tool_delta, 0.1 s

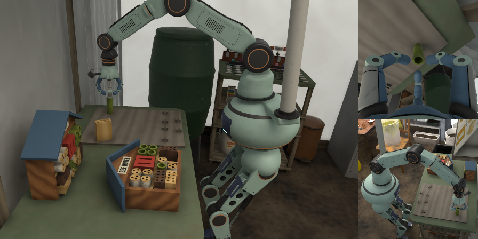R -294 483 1241, -1 100 0, -26 0 97, 36, tips 0 -26 132, 22 13 133, -23 13 132. Base. Camera 581, 3 43 90, 100 -7 0

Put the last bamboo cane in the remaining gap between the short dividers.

R500500512500500500490t500506500i496498500m504498500 B500500500
